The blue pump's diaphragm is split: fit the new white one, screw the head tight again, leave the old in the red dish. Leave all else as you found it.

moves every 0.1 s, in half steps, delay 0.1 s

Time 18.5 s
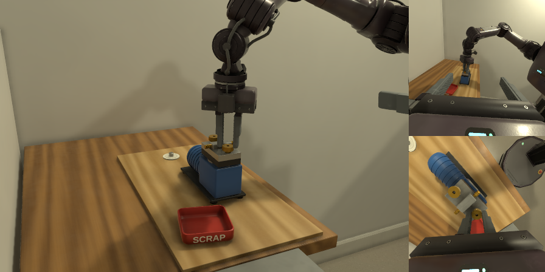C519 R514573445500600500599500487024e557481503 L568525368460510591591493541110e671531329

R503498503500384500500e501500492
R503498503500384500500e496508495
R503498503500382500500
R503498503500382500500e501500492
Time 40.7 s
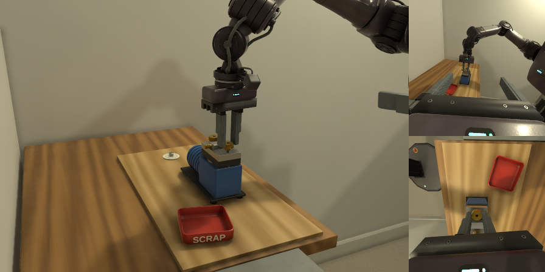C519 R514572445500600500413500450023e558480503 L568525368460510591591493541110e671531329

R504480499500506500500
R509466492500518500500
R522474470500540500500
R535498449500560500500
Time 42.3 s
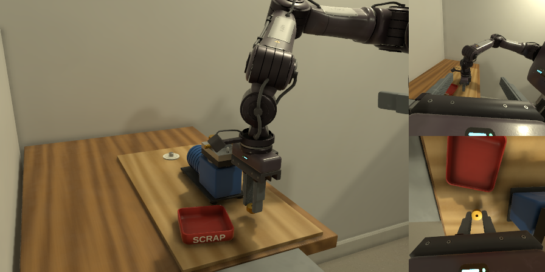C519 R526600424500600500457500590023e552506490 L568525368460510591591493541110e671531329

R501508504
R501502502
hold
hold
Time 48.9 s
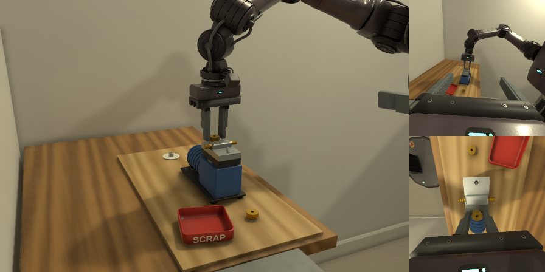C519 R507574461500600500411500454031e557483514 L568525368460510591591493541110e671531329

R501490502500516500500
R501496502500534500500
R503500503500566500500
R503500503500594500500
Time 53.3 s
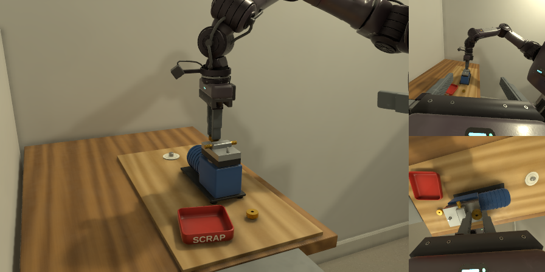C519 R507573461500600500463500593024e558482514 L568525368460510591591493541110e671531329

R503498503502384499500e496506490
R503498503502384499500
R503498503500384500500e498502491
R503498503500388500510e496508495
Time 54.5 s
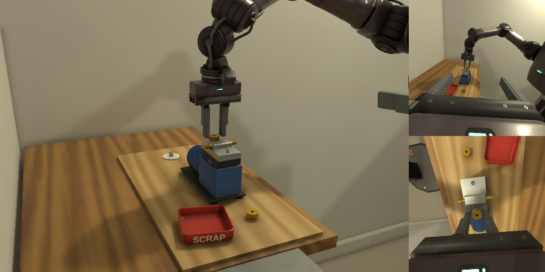C519 R507573461500600500407500463031e558481513 L568525368460510591591493541110e671531329

R503500503500538500500
R501500502500570500500
R501500502498600501500
R503500503500614500500
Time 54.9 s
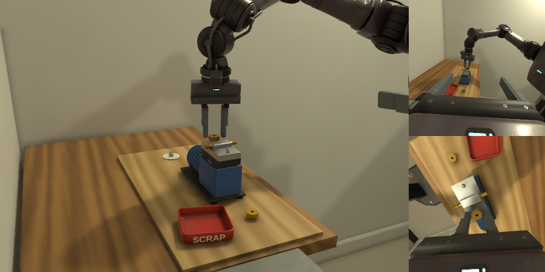C519 R507573461500600500400500503031e557483514 L568525368460510591591493541110e671531329

R503498503500618500500
R501498502500618500500e496510495
R503500503500616500500
R501498502500616500500e499500493
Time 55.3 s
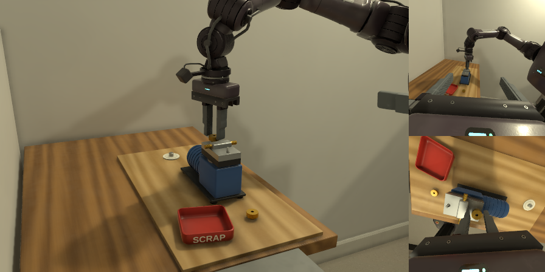C519 R507573461500600500440500580031e556487516 L568525368460510591591493541110e671531329

R501500502500616500500
R501498502501616502500e499498490
R503500503500618500500e499498493
R503498500498618501500e499498493
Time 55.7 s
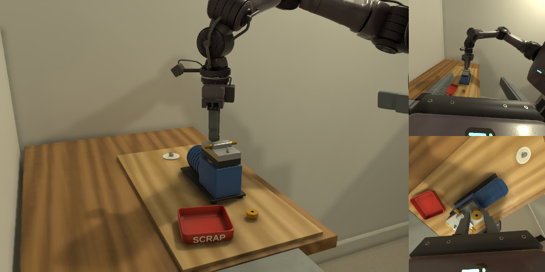C519 R507573461500600500524500597031e556488515 L568525368460510591591493541110e671531329

R503500503500618500500
R503498503500618500500e498502491
R503498503500616500500
R501498502500616500500e498498489
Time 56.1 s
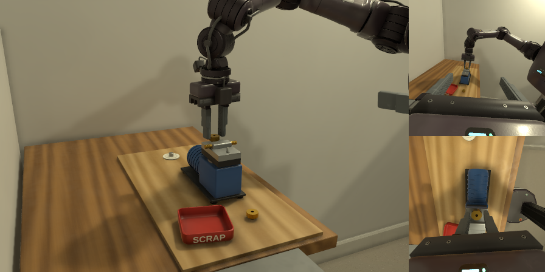C519 R507573461500600500591500542031e556488516 L568525368460510591591493541110e671531329

R501500502500618500500
R503498500500616500500e499500490
R503500503500616500500e499500490
R501498502500616500500e499498490
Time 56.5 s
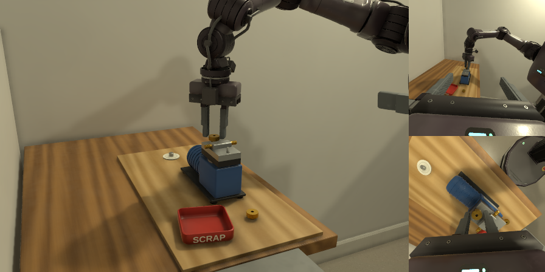C519 R507573461500600500590500456031e556488516 L568525368460510591591493541110e671531329

R503498503500612500489
R503498503500584500500e498504494
R503500503500548500500
R501498502500508500500
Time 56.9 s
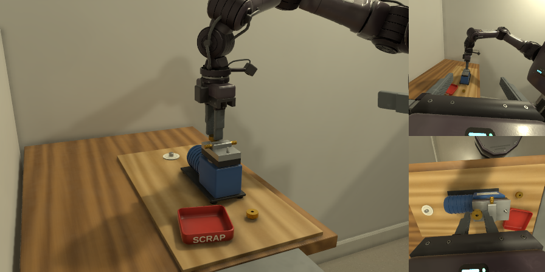C519 R507573461500600500539500408031e556488516 L568525368460510591591493541110e671531329

R501498502500472500500
R501498502498432501493
R501498502498398501500
R501498502500384500500e504482483
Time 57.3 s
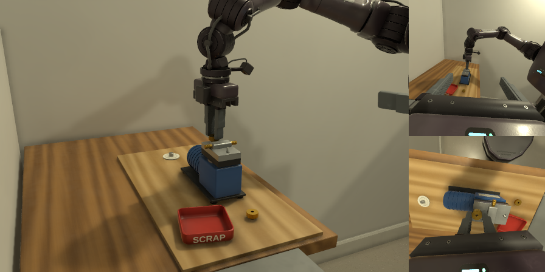C519 R507573461500600500567500426024e556487516 L568525368460510591591493541110e671531329

R501498502500384500500
R501498502500384500500e507478481
R501498502500382500500e504488486
R501498502500382500500
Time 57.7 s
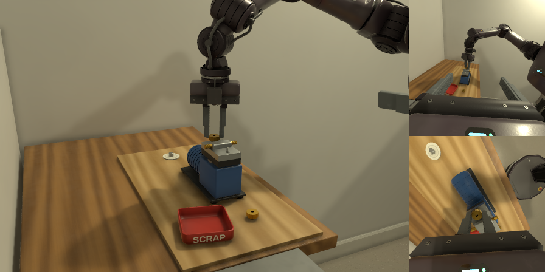C519 R507573461500600500600500505024e557483514 L568525368460510591591493541110e671531329

R501498502500384500500e498502491
R504498502500384500500
R504498502500384500500e498502494
R504498502500382500500e495510497
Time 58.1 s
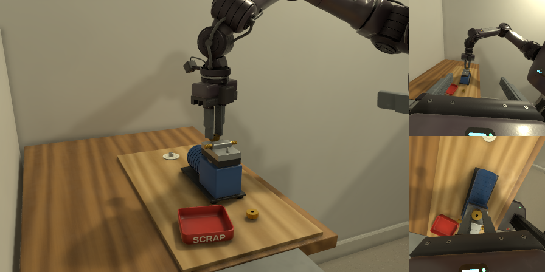C519 R507573461500600500559500581024e558482513 L568525368460510591591493541110e671532329

R504498502500382500500
R504498502500382500500e498502491
R504498502500382500500e496506493
R504498502500382500500
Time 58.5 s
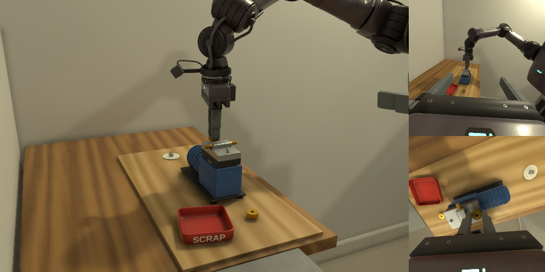C519 R507573461499600500473500596024e558482514 L568525368460510591591493541110e671531329

R503498503502384499500e496504490
R503498503502384499500
R503498503500384500500e498502491
R503498503500382500500e496508495
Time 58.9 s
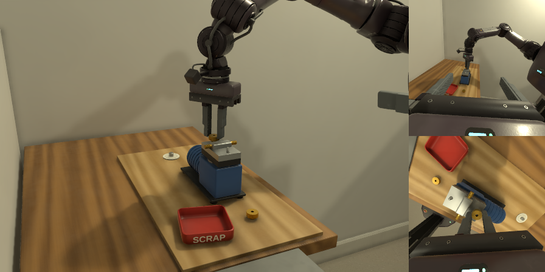C519 R507573461500600500408500540024e558482513 L568525368460510591591493541110e671531329

R503498503500388500510
R503498503500416500507
R503498503500452500500e498504491
R503500503500492500500
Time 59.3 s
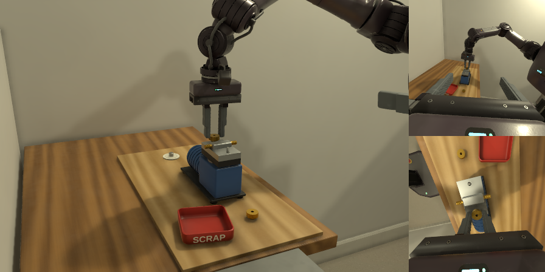C519 R507573461500600500405500470024e558481513 L568525368460510591591493541110e671531329

R503500503500528500500
R501500502500570500500
R501500502500602500500
R503500503500614500500
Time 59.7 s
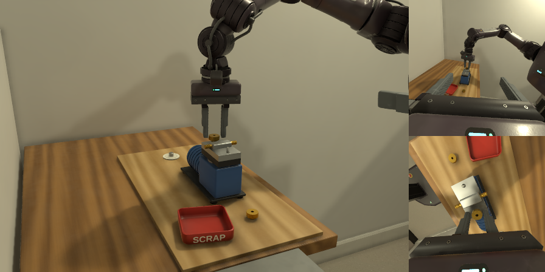C519 R507573461500600500400500503031e557483514 L568525368460510591591493541110e671532329

R503498503500616500500
R503498503500616500500e495512497
R501498502500618500500e498502491
R501498502500618500500e498500491
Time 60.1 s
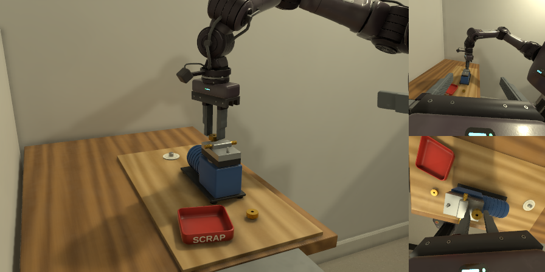C519 R507573461500600500439500579031e556488516 L568525368460510591591493541110e671531329

R501500502500616500500e498500491
R503500503500616500500e499500493
R503498503501618502500e499502493
R501498502501618502500e496508493
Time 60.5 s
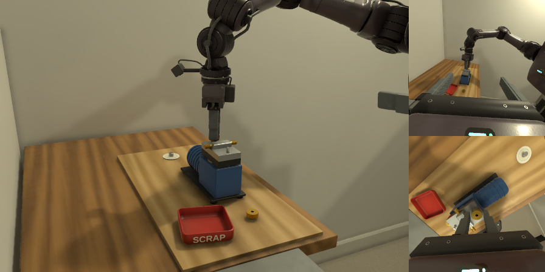C519 R507573461500600500524500597031e556487516 L568525368460510591591493541110e671531329

R501500502500618500500e498502491
R503500503500616500500e498502491
R501498502500616500500e499498490
R503498503500618500500
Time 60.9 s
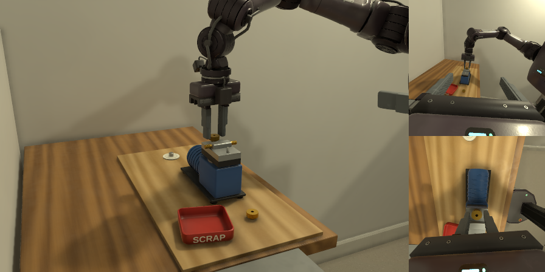C519 R507573461500600500591500542031e556488516 L568525368460510591591493541110e671531329

R501498502500618500500e499504496
R503500503500618500500e498502491
R503498500500616500500e499498490
R501498502500616500500e498502491
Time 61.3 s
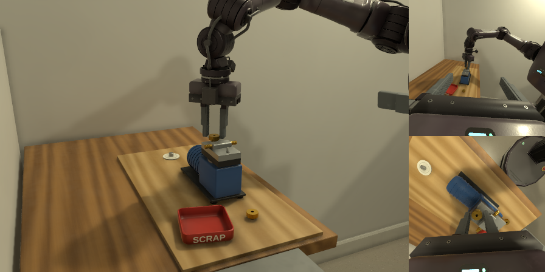C519 R507573461500600500590500456031e556488516 L568525368460510591591493541110e671531329

R501498502500612500489e501496492
R503500503500584500500
R503498503500550500500
R503500503500524500500
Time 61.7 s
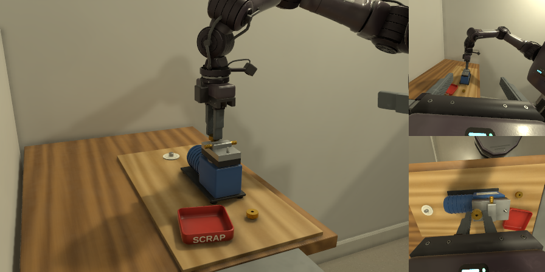C519 R507573461500600500539500408024e556487515 L568525368460510591591493541110e671531329

R503500503500506500493
hold
hold
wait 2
R503500503500484500500
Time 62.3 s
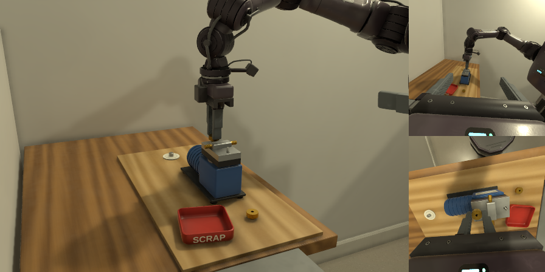C519 R507573461500600500533500406023e556488516 L568525368460510591591493541110e671531329

R503500503500464500500e502488487
R503500503500430500500
R503500503500398500500
R503500503500386500500
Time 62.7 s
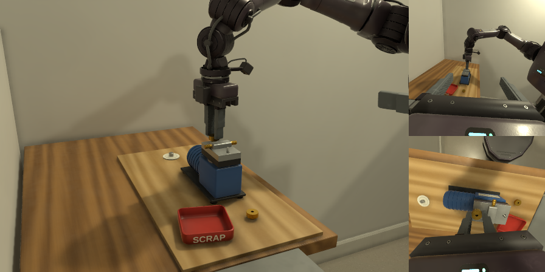C519 R507573461500600500567500426023e556486515 L568525368460510591591493541110e671531329

R503500503500384500500e507480483
R503500503500382500500e502490487
R503500503500382500500
R503500503500384500500e498502491
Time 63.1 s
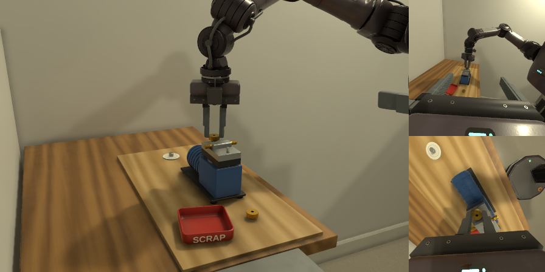C519 R507573461500600500600500506023e558482514 L568525368460510591591493541110e671531329

R503500503500384500500e496506493
R503500503500384500500
R503500503500384500500e498502491
R503500503500382500500e495510494
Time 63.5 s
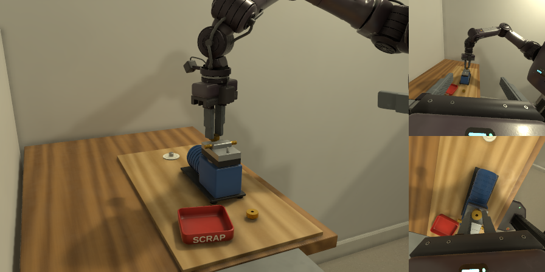C519 R507573461500600500559500581023e558481513 L568525368460510591591493541110e671531329

R503500503500382500500
R503500503500382500500e496504493
R503500503500382500500
R503500503500384500500e496506493
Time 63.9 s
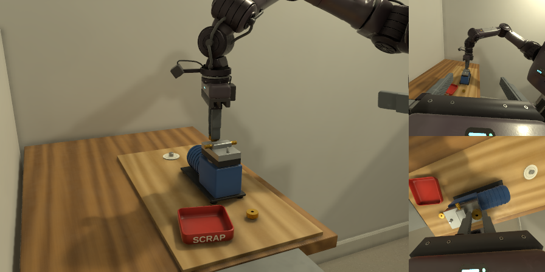C519 R507573461500600500473500596023e558482514 L568525368460510591591493541110e671531329

R503500503500384500500e495510494
R503500503500382500500
R503500503500382500500e496504490
R503500503500384500500
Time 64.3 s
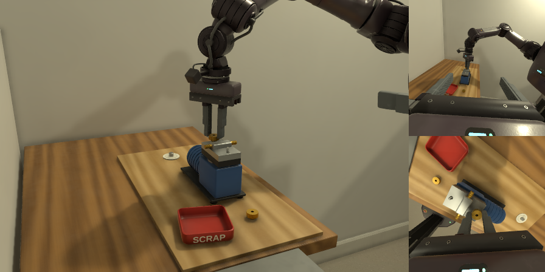C519 R507573461500600500408500539023e558481514 L568525368460510591591493541110e671531329

R503500503500390500510e495506491
R503500503500416500508
R503500503500452500500
R503500503500492500500
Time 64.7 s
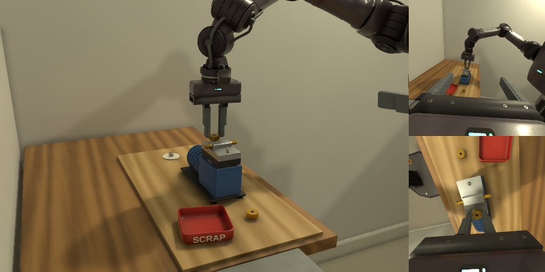C519 R507573461500600500405500470023e558482514 L568525368460510591591493541110e671531329

R503500503500528500500
R501498502500568500500
R501498502500602500500
R501500502500616500500
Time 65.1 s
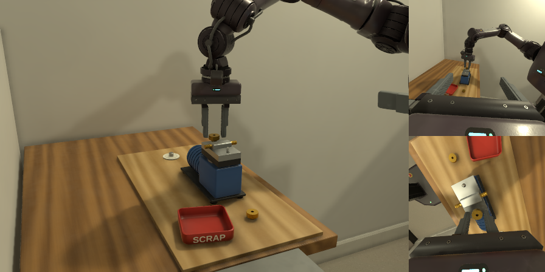C519 R507573461500600500400500503031e557483514 L568525368460510591591493541110e671531329

R501500502500616500500
R501498502500616500500
R503498503500616500500e498504494
R503500503500616500500
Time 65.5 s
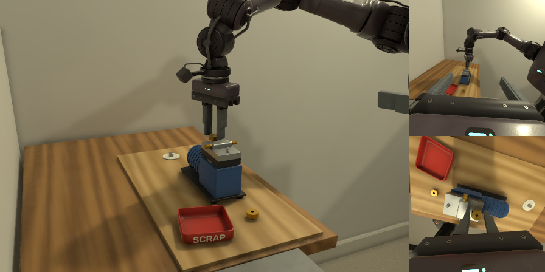C519 R507573461500600500439500580031e555488516 L568525368460510591591493541110e671531329

R503498500500618500500e499498490
R501498502500618500500e501494489
R503498500500616500500e499498490
R503500503500616500500e499500493
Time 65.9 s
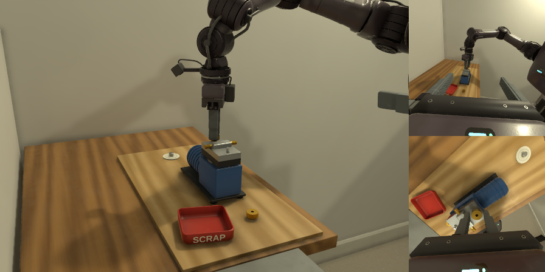C519 R507573461500600500524500597031e556487516 L568525368460510591591493541110e671531329

R503500503501618502500e498502491
R501498502501618502500e498504491
R501498502500616500500e498504491
R501498502500618500500e498502491
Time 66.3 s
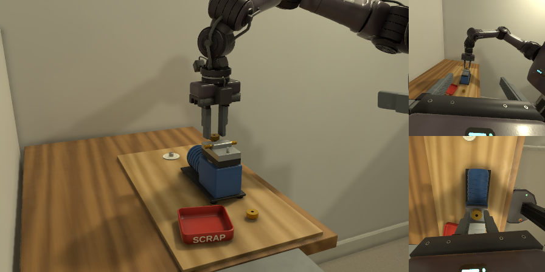C519 R507573461500600500591500542031e556487516 L568525368460510591591493541110e671531329

R503500503500618500500e496502490
R503500503500616500500e498504494
R503500503500616500500e498504494
R501498502500618500500e499502493
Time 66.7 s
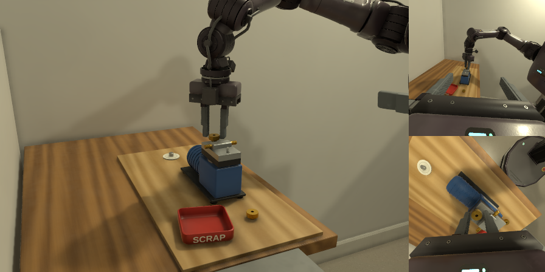C519 R507573461500600500590500456031e556488516 L568525368460510591591493541110e671531329

R501498502500612500488e499500493
R501498502500584500500
R503498503500546500500
R503500503500508500500
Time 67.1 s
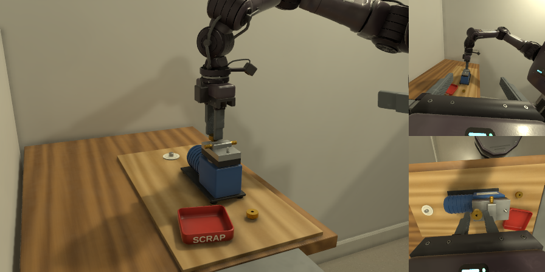C519 R507573461500600500539500408031e556488515 L568525368460510591591493541110e671531329

R504500502500472500500
R503500503500430500500e504488489
R503500503500398500500
R503500503500386500494
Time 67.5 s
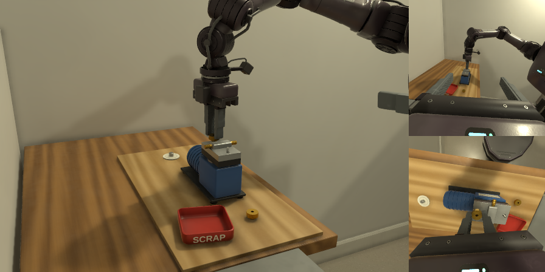C519 R507573461500600500567500426023e556487515 L568525368460510591591493541110e671531329

R503500503500384500500e506478482
R503500503500382500500
R503500503500382500500e502492487
R503500503500384500500e498502491
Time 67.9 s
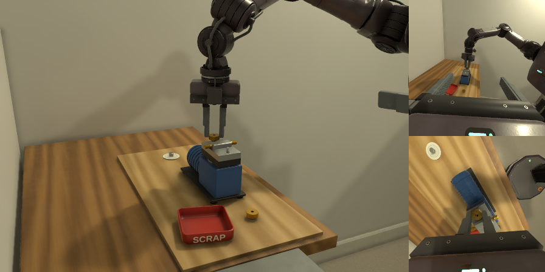C519 R507573461500600500600500506023e558482514 L568525368460510591591493541110e671531329

R503500503500384500500e498502491
R503500503500382500500e496506493
R503500503500382500500
R503500503500384500500e496504493
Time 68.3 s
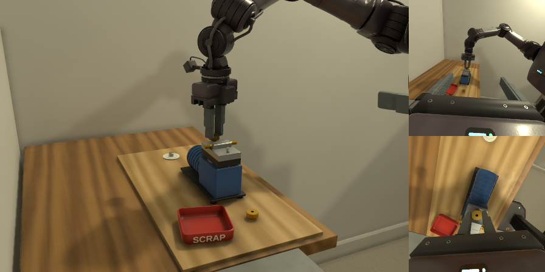C519 R507573461500600500558500581023e558482514 L568525368460510591591493541110e671531329

R503500503500384500500e495508494
R503500503500382500500
R503500503500382500500e498504491
R503500503500384500500e495510494
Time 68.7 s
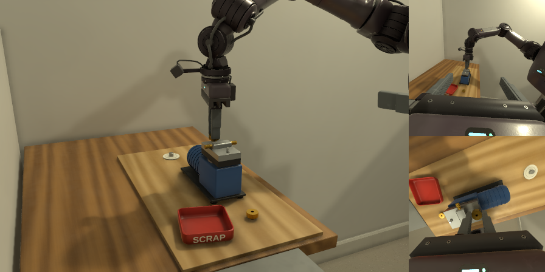C519 R507573461500600500473500596023e558481514 L568525368460510591591493541110e671531329

R503500503500384500500
R503500503500382500500e496504490
R503500503500382500500
R503500503500382500500e495506491
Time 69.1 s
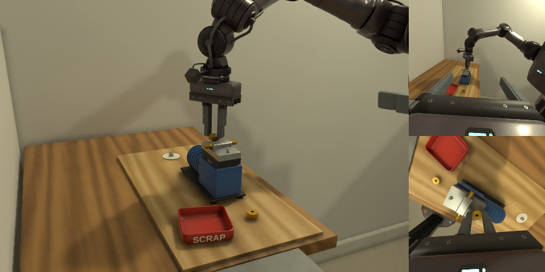C519 R507573461500600500408500539023e558482514 L568525368460510591591493541110e671531329

R503500503500388500510
R503500503500418500508e496502490
R503500503500450500500e495508491
R501500502500476500500
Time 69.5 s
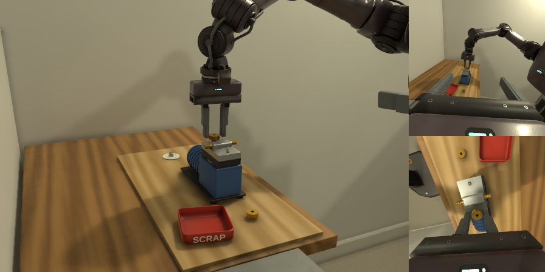C519 R507573461500600500405500470033e558481514 L568525368460510591591493541110e671531329

R501498502
hold
hold
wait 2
R501498502500516500500
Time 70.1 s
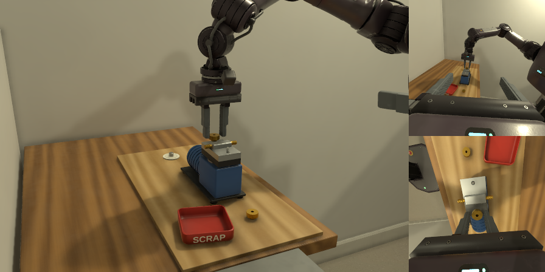C519 R507573461500600500407500464031e558482514 L568525368460510591591493541110e671531329

R501500502500536500500
R503500503500570500500
R503500503500600500500
R503500503500610500500
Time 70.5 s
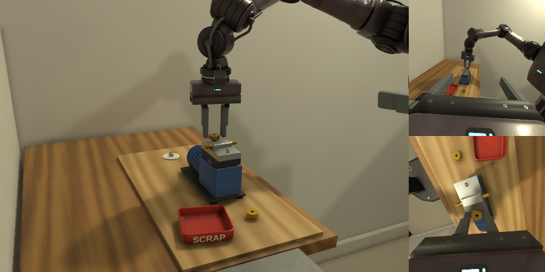C519 R507573461500600500400500493031e557484514 L568525368460510591591493541110e671531329

R501500502500614500500
R501498502500614500500e496508495
R503498503500614500500
R503498500501614502500e500500494
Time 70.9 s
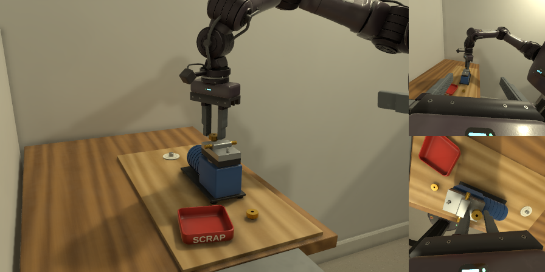C519 R507573461501600500429500571031e556488516 L568525368460510591591493541110e671531329

R503500503500616500500e499500493
R501498502500614500500e501496492
R500500503500614500500
R501498502500614500500e499498490
